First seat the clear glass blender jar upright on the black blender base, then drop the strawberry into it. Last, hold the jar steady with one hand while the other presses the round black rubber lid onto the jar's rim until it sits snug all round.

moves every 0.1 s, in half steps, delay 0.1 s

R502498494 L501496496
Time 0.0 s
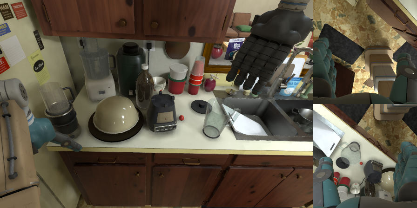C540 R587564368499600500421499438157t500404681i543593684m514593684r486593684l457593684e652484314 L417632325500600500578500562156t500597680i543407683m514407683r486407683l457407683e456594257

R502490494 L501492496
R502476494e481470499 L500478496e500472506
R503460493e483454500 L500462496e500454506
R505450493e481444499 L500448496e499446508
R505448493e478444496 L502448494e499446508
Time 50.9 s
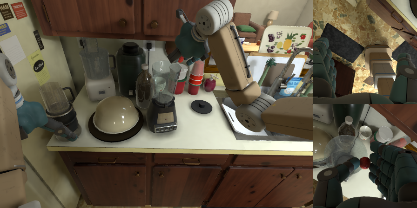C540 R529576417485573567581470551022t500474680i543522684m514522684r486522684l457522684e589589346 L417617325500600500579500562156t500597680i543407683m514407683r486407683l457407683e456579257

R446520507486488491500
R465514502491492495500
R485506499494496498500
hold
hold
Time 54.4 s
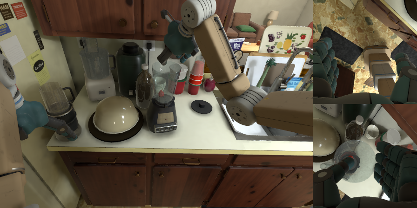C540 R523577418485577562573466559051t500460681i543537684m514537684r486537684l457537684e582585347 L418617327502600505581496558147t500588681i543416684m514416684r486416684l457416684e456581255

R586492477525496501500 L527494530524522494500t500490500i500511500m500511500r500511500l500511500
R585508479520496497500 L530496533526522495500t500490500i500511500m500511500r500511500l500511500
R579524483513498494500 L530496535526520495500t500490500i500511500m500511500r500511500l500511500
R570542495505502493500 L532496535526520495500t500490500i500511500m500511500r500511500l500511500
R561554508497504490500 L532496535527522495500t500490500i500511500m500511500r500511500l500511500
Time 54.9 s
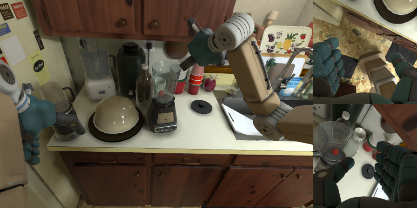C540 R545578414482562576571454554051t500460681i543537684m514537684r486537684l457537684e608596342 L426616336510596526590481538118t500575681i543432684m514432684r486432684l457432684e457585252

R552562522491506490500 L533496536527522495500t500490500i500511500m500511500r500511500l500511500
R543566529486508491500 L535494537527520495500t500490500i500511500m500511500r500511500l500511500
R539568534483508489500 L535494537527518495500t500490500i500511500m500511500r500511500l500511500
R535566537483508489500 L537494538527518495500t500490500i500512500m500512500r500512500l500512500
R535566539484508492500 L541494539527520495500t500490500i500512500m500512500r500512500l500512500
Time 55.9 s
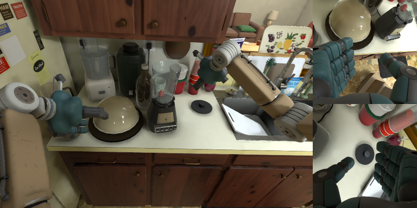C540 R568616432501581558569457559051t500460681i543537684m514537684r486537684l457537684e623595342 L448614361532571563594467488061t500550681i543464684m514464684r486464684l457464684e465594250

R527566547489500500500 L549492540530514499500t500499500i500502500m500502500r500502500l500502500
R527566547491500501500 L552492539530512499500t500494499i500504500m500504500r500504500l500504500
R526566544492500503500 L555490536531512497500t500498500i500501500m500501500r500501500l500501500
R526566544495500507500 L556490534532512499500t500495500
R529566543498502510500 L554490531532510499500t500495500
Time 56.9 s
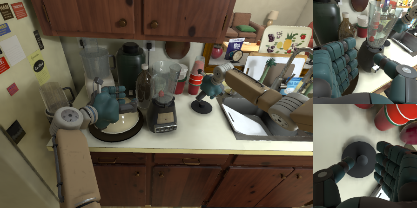C540 R585656457496588547575472560051t500460681i543537684m514537684r486537684l457537684e618589348 L478610383550527583587486453038t500534679i543470683m514470683r486470683l457470683e482602253

R504504500 L558486522530504501500
L551486519525502501500
R498494495500500500500 L536490512519502501500
L523492507513502500500
hold
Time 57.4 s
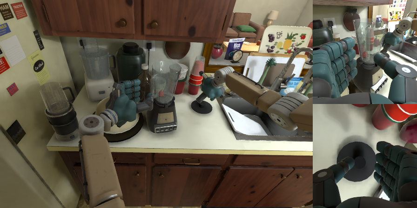C540 R586659458495587548576472559051t500460681i543537684m514537684r486537684l457537684e617589348 L492607390552506585585499448043t500536680i543467683m514467683r486467683l457467683e491603256

hold
L500496494
L502496494
Rt500501500r500499500 Lt500498500i500502500m500502500r500502500l500502500
R500500494 L506496500t500496500i500504500m500504500r500504500l500504500
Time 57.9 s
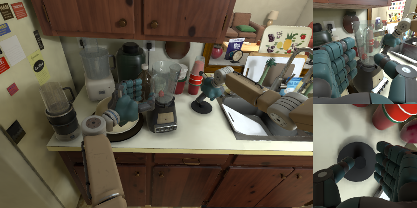C540 R586659458495587548576472559051t500460681i543537684m514537684r486537684l457537684e617589348 L494607391553504585585500447043t500536680i543467683m514467683r486467683l457467683e492603257

R498508495 L509496505501500498500
R498520495 L515498512t500499500i500499500m500499500r500499500l500499500
R498526495501500503500 L519500518501498498500t500494499i500502500m500502500r500502500l500502500
R498528493 L522498521t500498500
R501526492 L522496521t500495499i500502500m500502500r500502500l500502500
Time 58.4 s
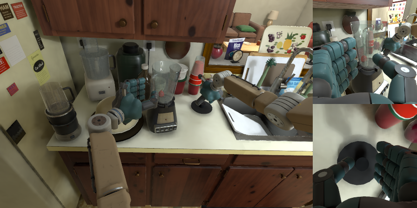C540 R586666458494587548576473559051t500461681i543537684m514537684r486537684l457537684e615589348 L497608395552503585585499448037t500532680i543469683m514469683r486469683l457469683e493601260

R501518492 L518494520t500490497i500504499m500504499r500504499l500504499
R500508494 L515494516t500499500i500500501m500500501r500500501l500500501
L511496511t500502501i500501500m500501500r500501500l500501500
Rt500499500 L507496505
L504494500
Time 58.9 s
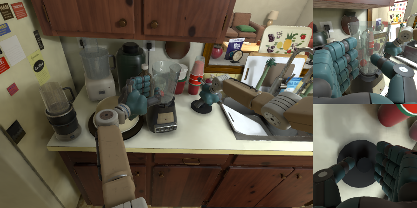C540 R585670458494587548576473559050t500462681i543537684m514537684r486537684l457537684e612589348 L501608401552503585585499448031t500528679i543472683m514472683r486472683l457472683e493596265

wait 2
Rt500498500
Rt500502500i500496500m500496500r500496500l500496500 Lt500498500i500502500m500502500r500502500l500502500
Rt500505500i500491500m500491500r500491500l500491500 Lt500492500i500507500m500507500r500507500l500507500
Rt500509500i500489500m500489500r500489500l500489500 Lt500489500i500511500m500511500r500511500l500511500
R503496493t500503500i500499500m500499500r500499500l500499500 Lt500496500i500503500m500503500r500503500l500503500
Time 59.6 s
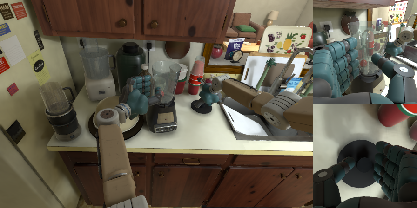C540 R585670458494587548576473559046t500462680i543534684m514534684r486534684l457534684e612589348 L502608402552503585585499448029t500529680i543474683m514474683r486474683l457474683e493595266

Rt500506499i500500499m500500499r500500499l500500499 Lt500497499i500501500m500501500r500501500l500501500
Rt500507498i500500499m500500499r500500499l500500499 Lt500498500i500501500m500501500r500501500l500501500
R501494492t500508498i500496499m500496499r500496499l500496499 Lt500495500i500504500m500504500r500504500l500504500
Rt500507498 Lt500496500
Rt500503500i500497500m500497500l500497500 Lt500501500i500504500m500504500r500504500l500504500
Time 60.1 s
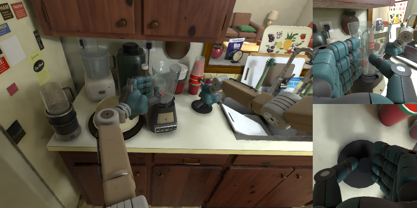C540 R586670458494587548576473559034t500470679i543530683m514530683r486530683l457530683e612589348 L502608402552503585585499448017t500523680i543480683m514480683r486480683l457480683e493595266

Rt500502500i500498500m500498500r500498500l500498500 Lt500498499i500499500m500499500r500499500l500499500
Lt500495498i500500499m500500499r500500499l500500499
Lt500492497i500501499m500501499r500500499l500501499
Lr500502499
Li500503499m500503499r500503499l500503499
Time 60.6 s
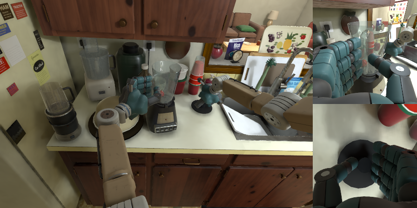C540 R586670458494587548576473559033t500469680i543528683m514528683r486529683l457528683e612589348 L502608402552503585585499448013t500520680i543482683m514482683r486482683l457482683e493595266

Lt500494498
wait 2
R501482492
R500470494
R500464494
R500468494
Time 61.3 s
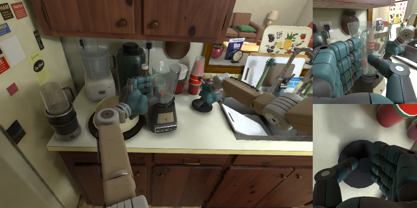C540 R585667458494587548576473558033t500469680i543528683m514528683r486528683l457528683e613589348 L502608402552503585585499448011t500519679i543482683m514482683r486482683l457482683e493595266

R500478494t500504499
Rt500505499i500498500m500498500r500498500l500498500
R500494494t500506498i500497499m500497499l500497499
Rt500507498r500497499
R501492492t500508498i500497499m500497499l500497499
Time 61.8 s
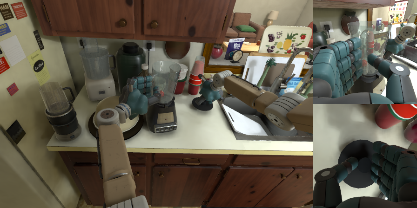C540 R586664458494587548576473559032t500470680i543528683m514528683r486528684l457528683e615589348 L502608402552503585585499448011t500519679i543482683m514482683r486482683l457482683e493595266

R498484489500498500500r500497499
R497472484500496500500i500497499m500497499r500497499l500497499
R493452474500494500500
R491438462500492500500
R487426455500490500500
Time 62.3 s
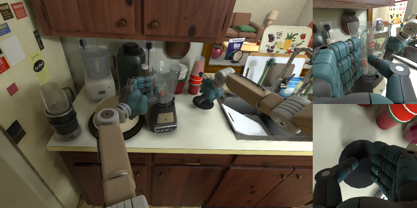C540 R584657455492587548574473561031t500471679i543527683m514527683r486527683l457527683e620591346 L502608402552503585585499448011t500519679i543482683m514482683r486482683l457482683e493595266

R484420451500490500500
R482418451499490502500
R482418451497490501500
R482418451497490501500
R482418451498490499500
